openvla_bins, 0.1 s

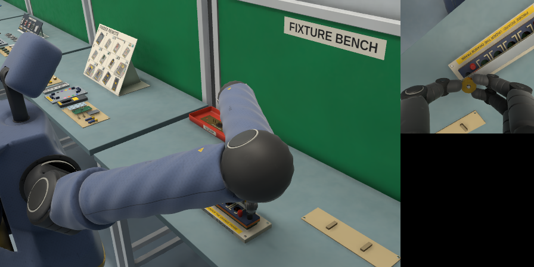R 146 210 1320, 6 87 49, 3 -49 87, 17, tips 0 -21 158, 15 19 160, -15 19 160. Base. Camera 927, -5 -87 -49

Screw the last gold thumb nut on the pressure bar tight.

128 128 128 131 159 147 3 128 128 128 128 128 128 128 128 128 128 128 128
